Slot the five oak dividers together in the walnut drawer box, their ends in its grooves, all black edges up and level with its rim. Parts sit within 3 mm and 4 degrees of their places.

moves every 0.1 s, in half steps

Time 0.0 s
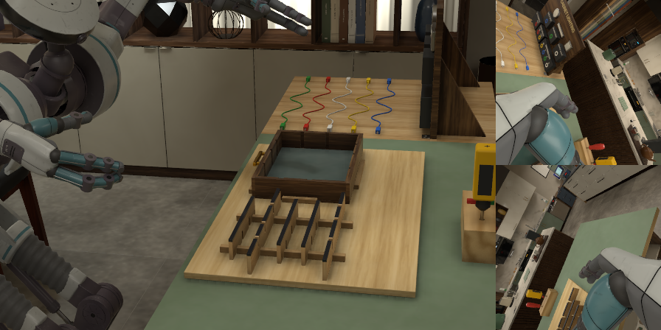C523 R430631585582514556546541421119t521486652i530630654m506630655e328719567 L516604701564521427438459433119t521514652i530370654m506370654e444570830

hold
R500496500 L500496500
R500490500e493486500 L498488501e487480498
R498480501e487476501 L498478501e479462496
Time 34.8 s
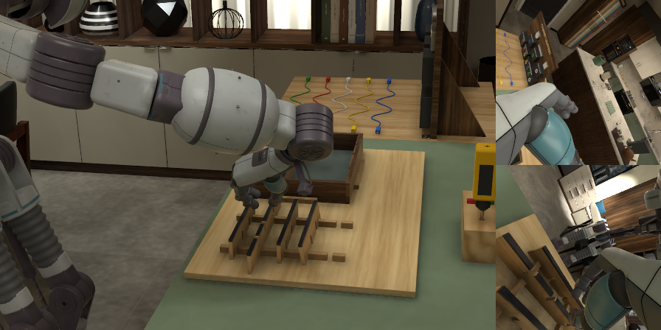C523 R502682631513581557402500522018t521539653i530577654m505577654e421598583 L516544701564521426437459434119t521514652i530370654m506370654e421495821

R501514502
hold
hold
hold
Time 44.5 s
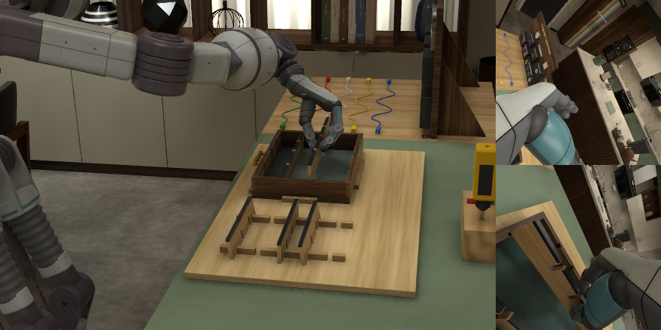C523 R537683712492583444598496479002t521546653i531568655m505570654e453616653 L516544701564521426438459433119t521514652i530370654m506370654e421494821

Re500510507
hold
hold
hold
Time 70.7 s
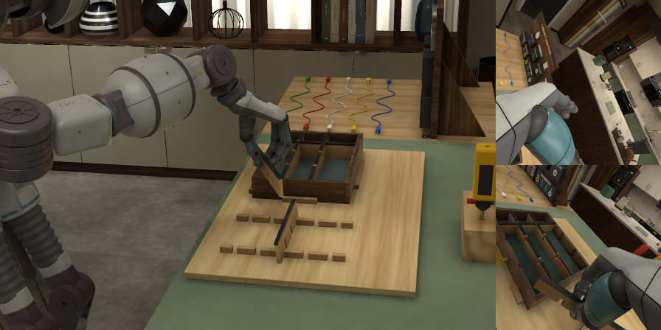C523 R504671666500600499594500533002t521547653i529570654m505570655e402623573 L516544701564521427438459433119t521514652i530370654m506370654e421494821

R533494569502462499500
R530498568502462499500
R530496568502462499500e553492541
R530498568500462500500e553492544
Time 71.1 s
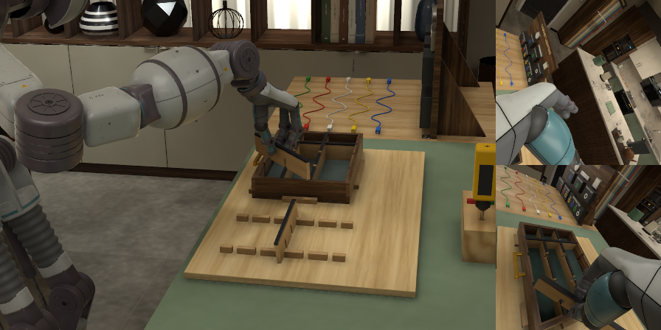C523 R511671681501600499581500558002t521547653i529570654m505570655e413623581 L516544701564521427438459433119t521514652i530370654m506370654e421494821

R531498570500462500500e554496550
R531500570503462501500e551500554
R533502569503464501500
R532502567502464499500
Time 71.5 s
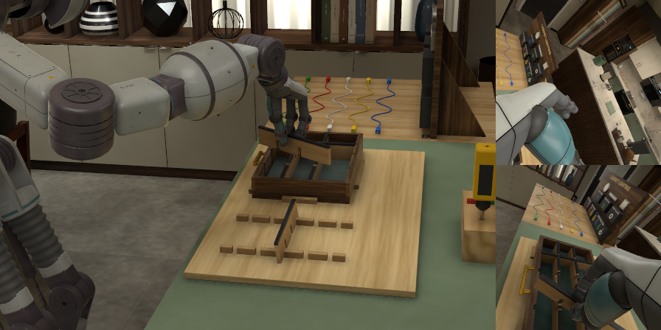C523 R518671696500600500562500579002t521547653i529570654m505570655e425622593 L516544701565521427438459433119t521514652i530370654m506370654e421494821

R530504568500462500500
R530506568500462500500
R531506570502462499500
R528508565502466499500e543502575
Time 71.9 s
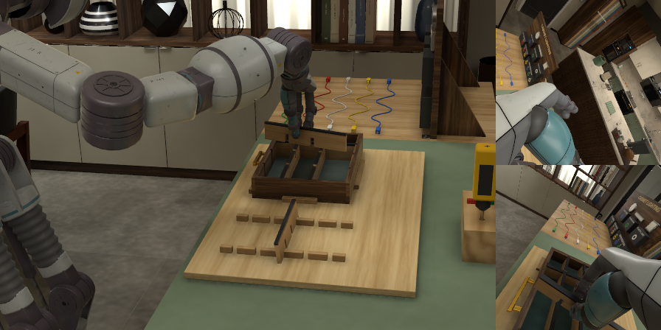C523 R525672711500600501537499593002t521547653i529570654m505570655e435624609 L516544701565521427438459433119t521514652i530370654m506370654e421494821

R523514552499472498500
R518516536499480498500
R508518518500490500500
R503510505
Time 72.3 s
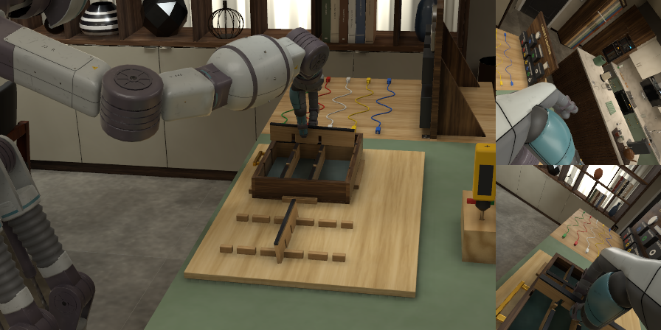C523 R528675719500600501522499598002t521547653i529570654m505570655e441625620 L516544701564521427438459433119t521514652i530370654m506370654e421494821

hold
hold
R500500500
R500500500500498500500
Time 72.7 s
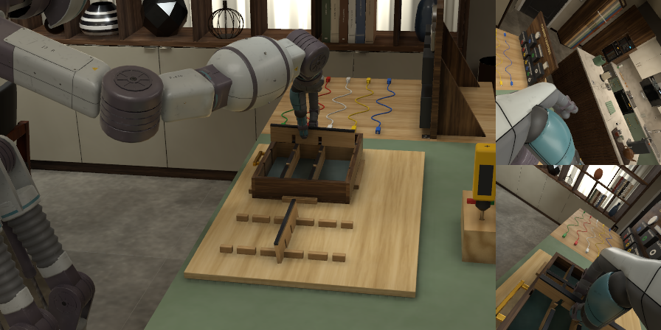C523 R529675719501600501522499597002t521547653i529570654m505570655e441625620 L516544701564521426437459433119t521514652i530370654m506370654e421494821

hold
R500500500
R500502500499500498500
R498504501496498498500
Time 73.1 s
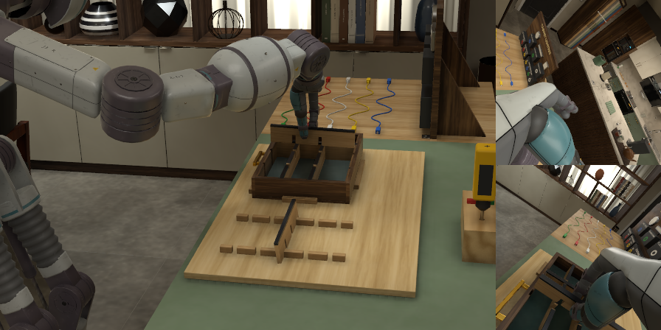C523 R529676719501600500521499598002t521547653i529570654m505570655e441625621 L516544701564521426437459434119t521514652i530370654m506370654e421494821

R498508501495498496500
R498510504492496493500
R497514502490496494500
R498512501493496495500
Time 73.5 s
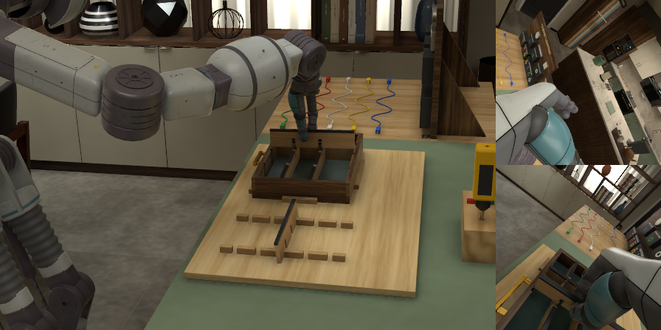C523 R528678719505600495519504598002t521547653i529570654m505570655e441624621 L516544701564521426437459433119t521514652i530370654m506370654e421494821

R498512501495498496500
R498512501
R498508501
R497506499
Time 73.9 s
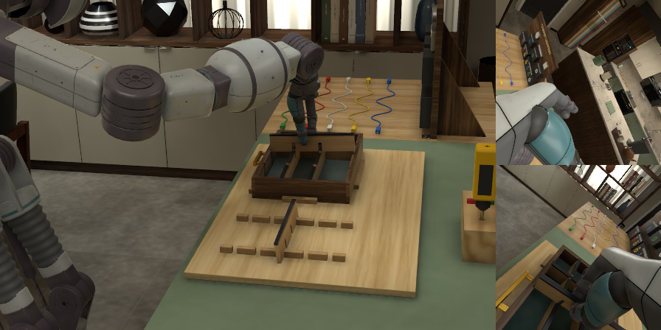C523 R528680719507600493518506598002t521547653i529570654m505570655e441625621 L516544701564521426437459433119t521514652i530370654m506370654e421494821

R498504501501500502500
R500506500503500505500
R502506499502500508500
R502508499501500509500
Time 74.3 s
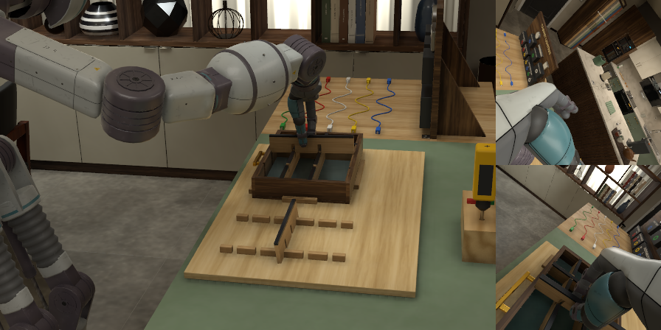C523 R528681719503600494518505598002t521547653i529570654m505570655e441626622 L516544701564521426437459433119t521514652i530370654m506370654e421494821

R503508501501500509500
hold
hold
hold
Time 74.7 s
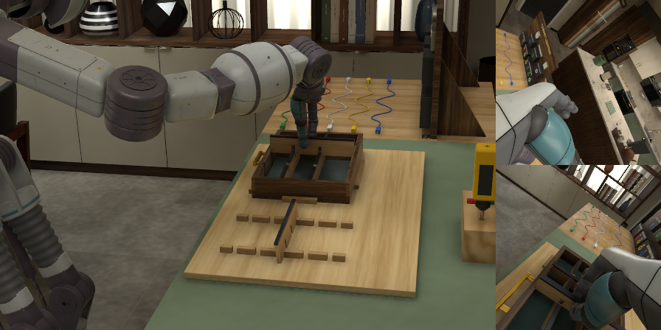C523 R528682719499600494518506598002t521547653i529570654m505569655e442626624 L516544701564521426437459433119t521514652i530370654m506370654e421494821

R500502500t502521492i500485494m501491496
R500504500501500502500t502523491i500484493m501490495
R502508499502500503500
R502510499500500504500
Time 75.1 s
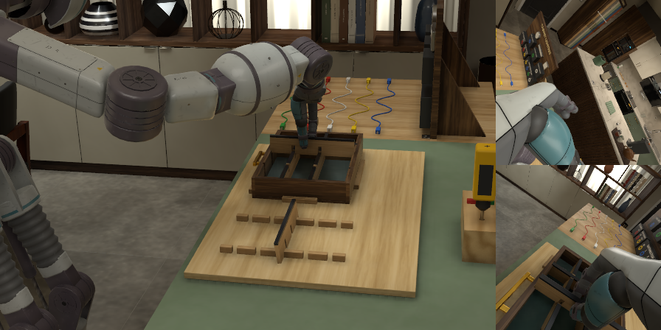C523 R528683719498600495518505598002t521547653i530570654m505569654e442627625 L516544701564521426437459433119t521514652i530370654m506370654e421494821

R500512500
R500514500
R498516501e498502497
R498514501501500497500
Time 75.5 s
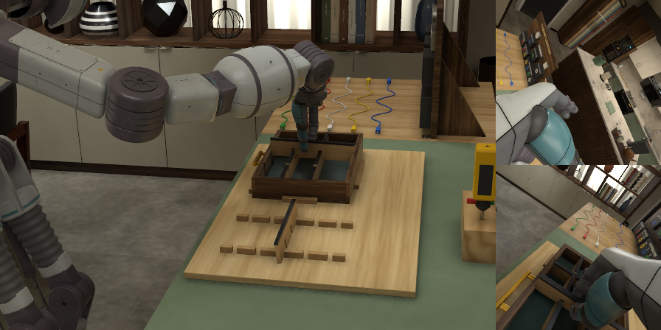C523 R529685719497600495518505598002t521547653i530570654m505569654e442627626 L516544701564521426437459433119t521514652i530370654m506370654e421494821

R498514501
R497516499499500498500
R498514501
R498516501
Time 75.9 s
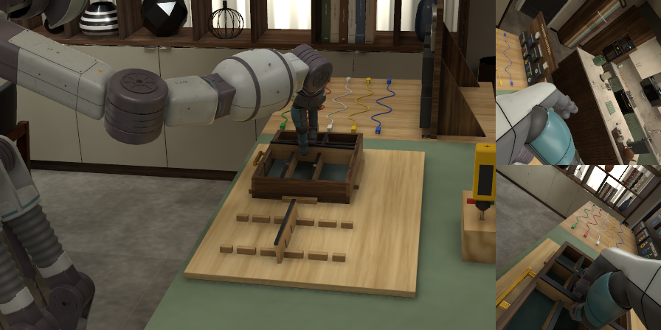C523 R528687719499600495518505598002t521547653i530570654m505569654e442628625 L516544701564521426437459434119t521514652i530370654m506370654e421494821

R498516501
R500514500
R498514501
R500514500
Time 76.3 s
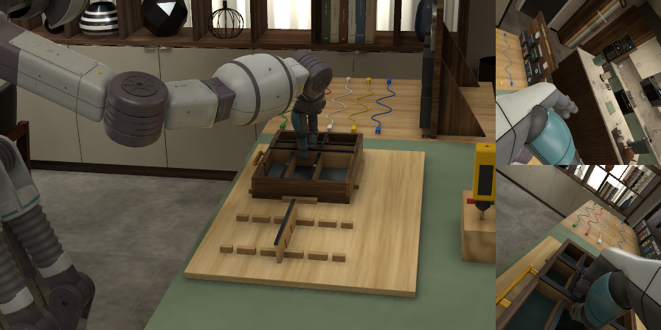C523 R528690719499600495518506598002t521547653i530570654m505569654e442630626 L516544701564521426437459433119t521514652i530370654m506370654e421494821

R500512500
R500512500
R500508500
hold
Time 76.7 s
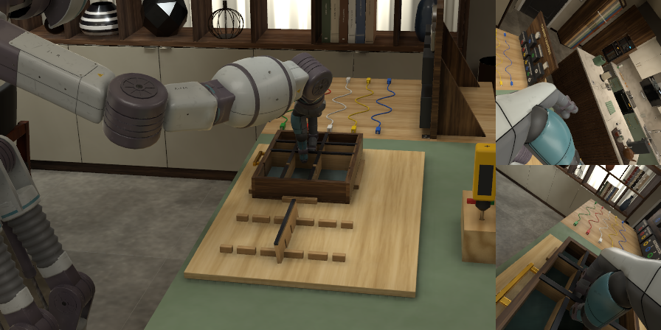C523 R528692719499600495518505598002t521547653i530570654m505569654e441631626 L516544701564521426437459434119t521514652i530370654m506370654e421494821

hold
R500500500
hold
hold
hold
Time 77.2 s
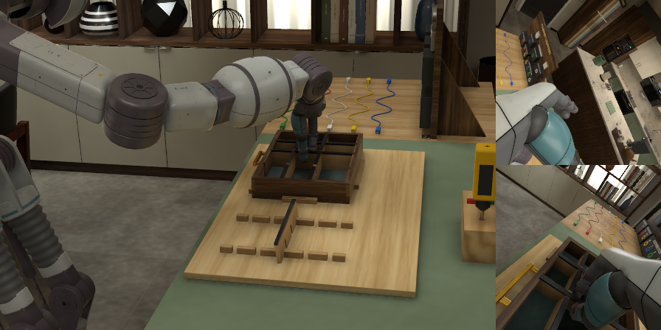C523 R528692719499600495518506598002t521547653i530570654m505569654e441631626 L516544701564521426437459433119t521514652i530370654m506370654e421494821

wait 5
Rt502514495i499490496m501494497
R500504500t500502499i500498499m500499499
R500506500t500499500i500501500m500501500
hold
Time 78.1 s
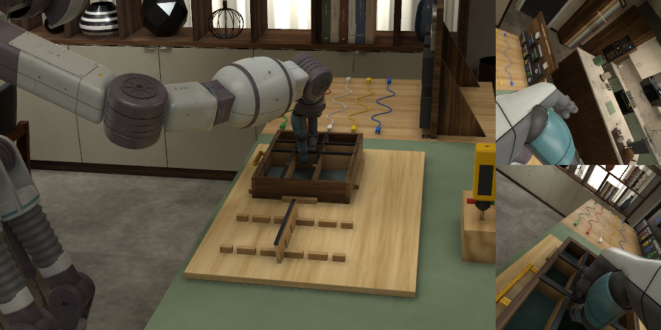C523 R528692720499600495518505598004t521545653i530570654m506570654e441631626 L516544701564521426437459434119t521514652i530370654m506370654e421494821

Rt500500499i500501500m500501500
Rt500499500i500501500m500501500
R500502500t500497500i500504500m500504500
Rt500494500i500507500m500507500
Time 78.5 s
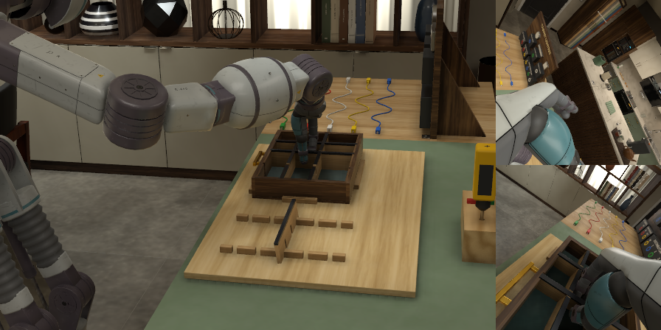C523 R528692719499600495518506598008t521543653i530573654m506572654e441631626 L516544701564521426437459433119t521514652i530370654m506370654e421494821

Rt500495500i500507500m500505500
Rt500497500
R500498500i500503500
R500490500
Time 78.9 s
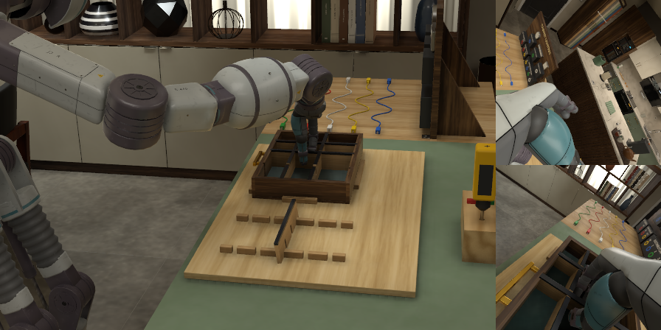C523 R528692719499600495518506598018t521539653i530579654m506577654e441631626 L516544701564521426437459434119t521514652i530370654m506370654e421494821

R500474500i499501501
R499450498
R498436492499504498500i500498500
R496436477500512500500i500496499
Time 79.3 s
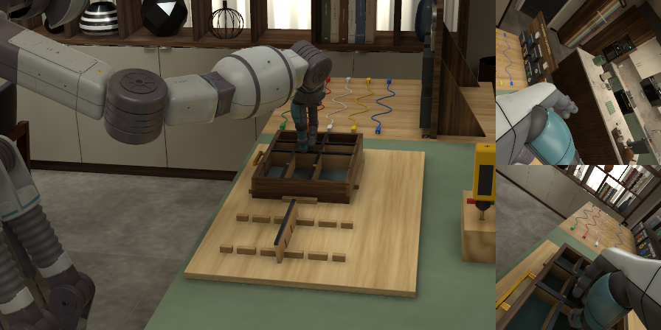C523 R528683719499600494519506598019t521539653i529580655m506577654e442627624 L516543701564521426437459434119t521514652i530370654m506370654e421494821

R494448457502520499500e485472446
R493466439502530499500i500498500e473480428
R489484425503536501500e462490422
R487496420503538501500
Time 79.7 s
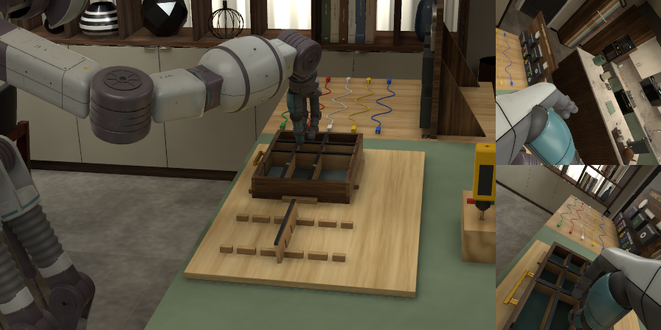C523 R526675707498600496539505592018t521539653i530577654m506577654e436623610 L516544701564521426437459434119t521514652i530370654m506370654e421495821

R488494419502538499500
R487498422500538500500
R487498422500540500500
R488498422500540500500e454490439
